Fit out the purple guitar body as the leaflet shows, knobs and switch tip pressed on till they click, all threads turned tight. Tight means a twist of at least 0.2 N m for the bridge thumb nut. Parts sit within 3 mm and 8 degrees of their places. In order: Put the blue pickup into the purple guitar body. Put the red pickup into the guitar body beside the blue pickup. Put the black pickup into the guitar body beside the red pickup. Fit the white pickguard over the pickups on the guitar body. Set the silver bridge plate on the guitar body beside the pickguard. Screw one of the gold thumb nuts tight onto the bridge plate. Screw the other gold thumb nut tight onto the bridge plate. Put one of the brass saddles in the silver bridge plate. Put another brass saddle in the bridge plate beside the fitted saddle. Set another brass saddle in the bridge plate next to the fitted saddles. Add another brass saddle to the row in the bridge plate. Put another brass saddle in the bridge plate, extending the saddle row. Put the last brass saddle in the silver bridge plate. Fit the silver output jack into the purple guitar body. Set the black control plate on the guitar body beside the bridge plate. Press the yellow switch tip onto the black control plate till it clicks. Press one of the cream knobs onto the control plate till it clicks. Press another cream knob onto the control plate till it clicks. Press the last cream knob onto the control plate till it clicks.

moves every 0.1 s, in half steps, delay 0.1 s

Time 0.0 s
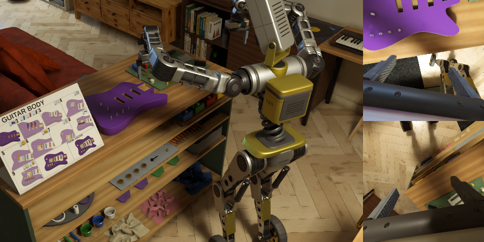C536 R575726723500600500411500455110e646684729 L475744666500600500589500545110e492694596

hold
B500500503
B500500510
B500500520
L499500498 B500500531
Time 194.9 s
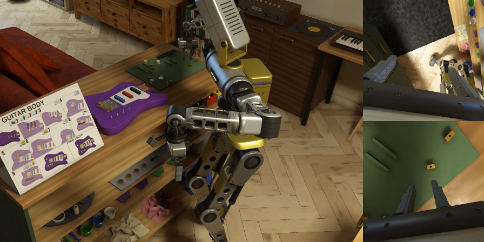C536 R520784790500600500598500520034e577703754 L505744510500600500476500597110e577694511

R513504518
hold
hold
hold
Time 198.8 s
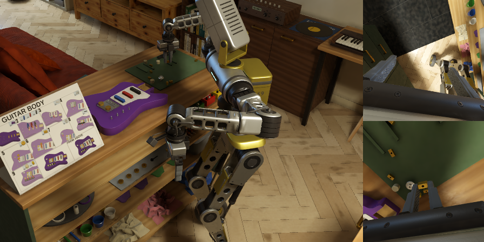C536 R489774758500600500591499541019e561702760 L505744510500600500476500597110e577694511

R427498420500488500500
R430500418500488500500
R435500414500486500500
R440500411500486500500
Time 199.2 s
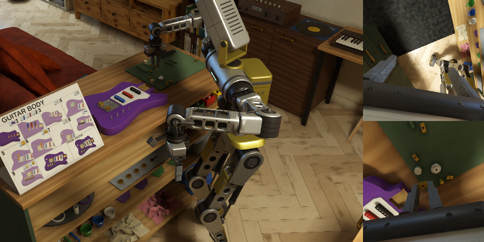C536 R473774740500600500587499549019e543709762 L505744510500600500476500597110e577694511

R449500406499488501500
R455500403499488501500
R456502402500486500500
R455504400500488500500
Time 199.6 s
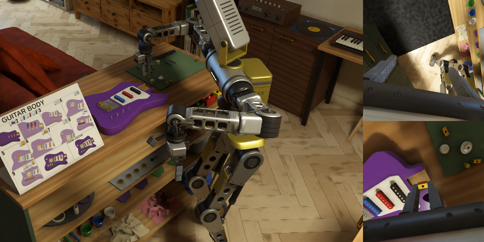C536 R462774719500600500582500558019e524720760 L505744510500600500476500597110e577694511

R453506402500488500500
R452510403500486500500e415538445
R449514406499486501500e418530437
R448514407499488501500e424528431
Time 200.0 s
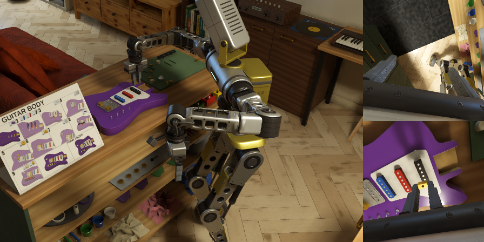C536 R452775697501600500575499566019e504731749 L505744510500600500476500597110e577694511

R446518408500488500500e428526425
R442520412501488501500
R443520420500488503500
R449518430499490501500
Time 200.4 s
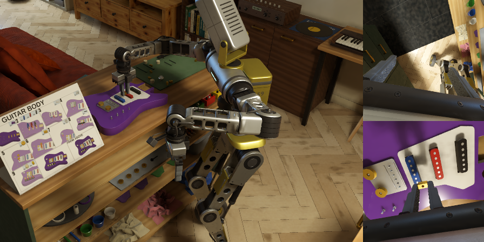C536 R440779677501600501569499572019e488736732 L505744510500600500476500597110e577694511

R461516446499492501500
R472512463499494501500
R487506482
R496500496
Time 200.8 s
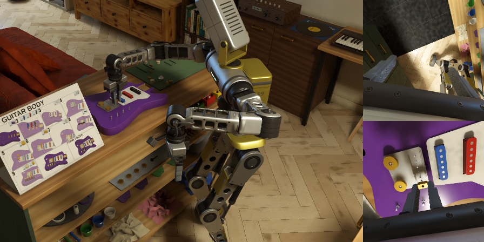C536 R432782667501600500565500576019e481738719 L505744510500600500476500597110e577694511

hold
hold
R500500500
hold
hold
R501502499
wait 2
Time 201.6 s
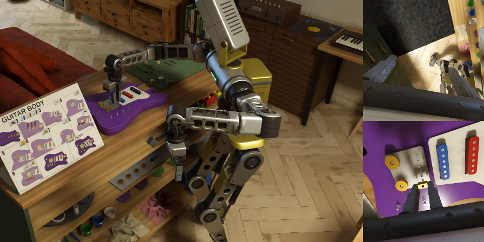C536 R432783666500600500565500576019e480738719 L505744510500600500476500597110e577694511

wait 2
R499504501
R499508501501500501500
R501512501
R503512500
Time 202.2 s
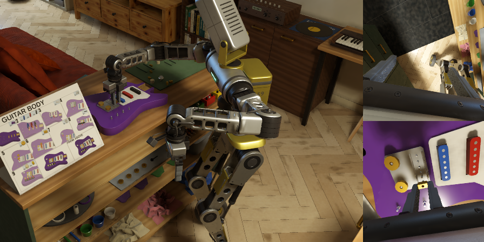C536 R432784666500600500565500576019e480738719 L505744510500600500476500597110e577694511

R500512500
R500512500
R500510500
hold
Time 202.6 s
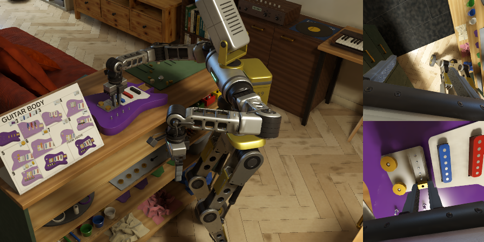C536 R432786666500600500565500576019e481739719 L505744510500600500476500597110e577694511

R500502500
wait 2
R500502500500500500510
R500502500500500500508
hold
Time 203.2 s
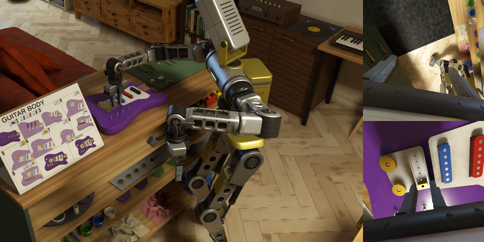C536 R432787666500600500565500576029e481740719 L505744510500600500476500597110e577694511

hold
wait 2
R499484501
R499466501
R500448500
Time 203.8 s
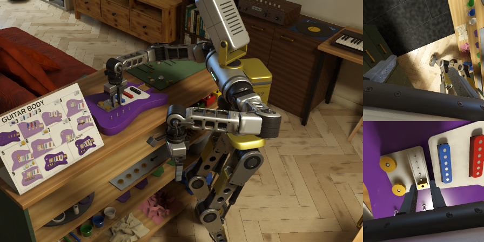C536 R432786667500600500565500576027e481739719 L505744510500600500476500597110e577694511

R501440499
R500440500
R500450500e492468497
R500472500
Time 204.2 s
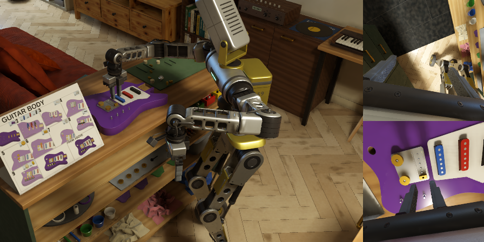C536 R432774667499600500565500576027e479734719 L505744510500600500476500597110e577694511

R500492500
hold
hold
R500500503
R499498514500502500500
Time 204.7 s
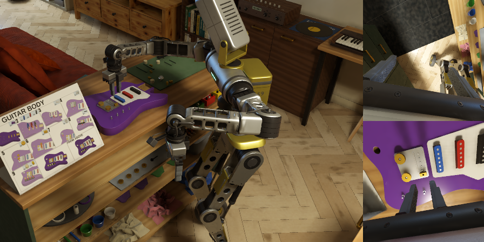C536 R432770666499600500565500576027e479732719 L505744510500600500476500597110e577694511

R499496531501508501500
R499494552504512502500e517486536
R502492574504516502500e526476552
R507488591503520503500e538474565
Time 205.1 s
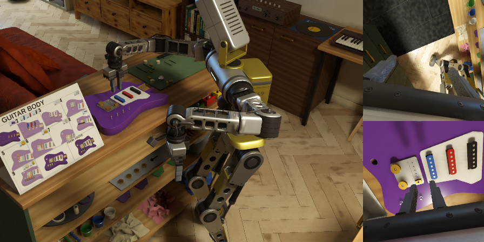C536 R432769675499600502570499571027e481730723 L505744510500600500476500597110e577694511

R517488601503524503500e545472570
R525492607501528501500e556476573
R533492608500528500500e561478569
R541494604499528499500e569478567
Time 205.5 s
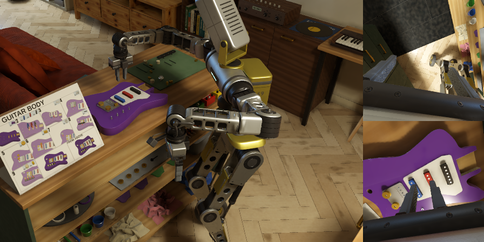C536 R436767698497600504582500557027e491725738 L505744510500600500476500597110e577694511

R545498594499528499500e570486558
R546500580496526498500e567490550
R545504567496524498500e562492541
R539504551496520498500e552494531
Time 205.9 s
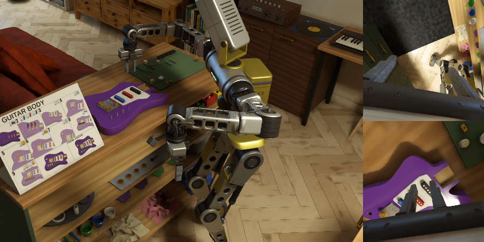C536 R446766718499600502592500538027e506721752 L505744510500600500476500597110e577694511

R531504534497514497500e539498519
R520504519499508499500e524500511
R508502509e510500505
Re500500500
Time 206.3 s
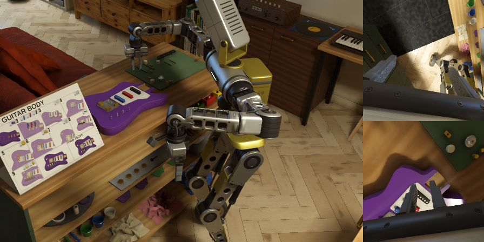C536 R452767724499600500596501530027e515720757 L505744510500600500476500597110e577694511

hold
hold
R504502516500506500500
R508508533500512500503
R512514551500520500500
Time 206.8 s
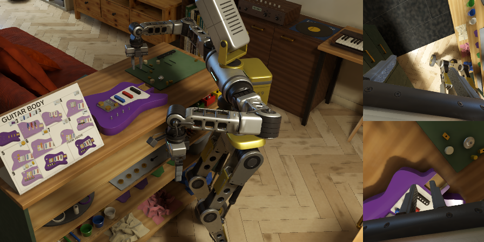C536 R452768727500600500596500527027e516720757 L505744510500600500476500597110e577694511

R515518567500526500500
R519522583499532499500
R521524592500534500500
R523524593501534499500
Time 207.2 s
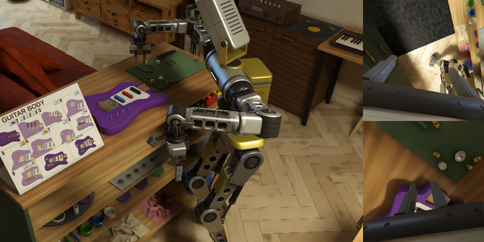C536 R456772743500600499600500506030e524720760 L505744510500600500476500597110e577694511

R523524593501536499503e531502510
R521524594500536500500e527502508
R521522594500536500500e521500505
R523522593501534501500e517500504
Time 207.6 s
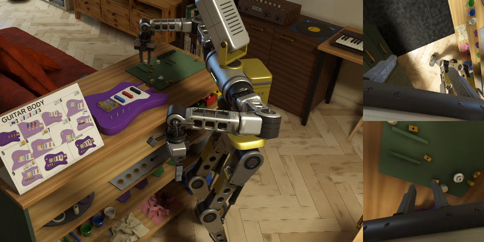C536 R461777764501600499598499479033e532720762 L505744510500600500476500597110e577694511

R521524592501534501500e511500503
R520522584500532500500e501500501
R516520574501528499500e494502500
R513516556501522499500
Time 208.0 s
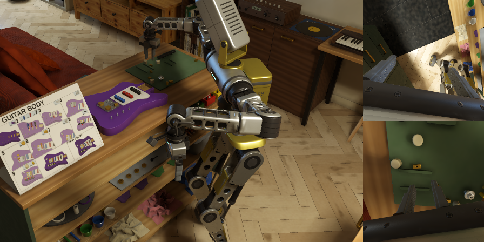C536 R465782783500600499589499455033e534720762 L505744510500600500476500597110e577694511

R508510539500516500500
R505504520
hold
R500500500
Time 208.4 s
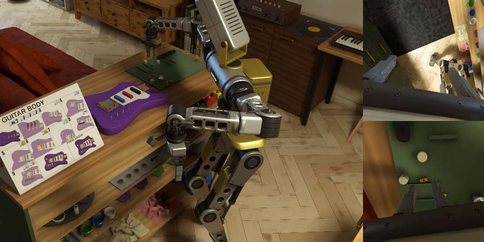C536 R467784790501600499584499446033e532720762 L505744510500600500476500597110e577694511

hold
R500502500500500500492
R500514500
R500526503
R500532503
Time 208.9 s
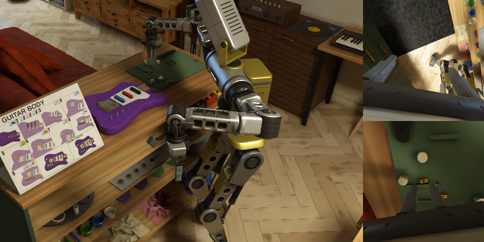C536 R467786790501600499584499446025e532720762 L505744510500600500476500597110e577694511

R500530500
R500528500
R500528500
R500528500
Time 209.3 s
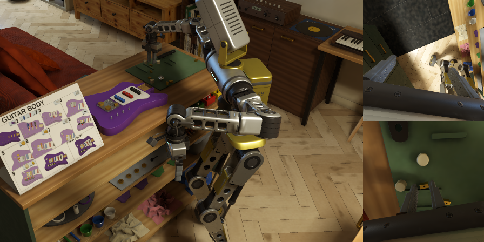C536 R467793791501600499584499446025e530721762 L505744510500600500476500597110e577694511

R500524500501500501500
R500514500
hold
hold
